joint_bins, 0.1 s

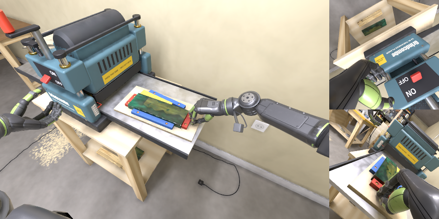R joints 75 25 -96 69 139 -40 -76, 532 19 888, 3 34 -94, 6 94 34, 0, tips 13 41 122, 24 48 125, 5 49 125, -10 41 60, -22 40 54. L joints 65 124 -95 128 -3 -4 -90, 359 504 1047, 99 -1 15, -15 1 99, 52, tips 15 -14 125, 21 -81 125, 4 -81 126, -12 -81 121, -28 -83 109. Torso joints 440. Base. Head 16 47. Camera 97 23 1409, 65 19 -73, 27 -96 0

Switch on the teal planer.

128 128 128 128 128 128 128 0 128 128 128 128 128 128 128 128 128 128 128 128 128 128 128 123 124 135 112 129 139 131 139 128 128 128 128 128 128 128 128 128 128 128 128 128 128 128 128 128 128 128 128 128
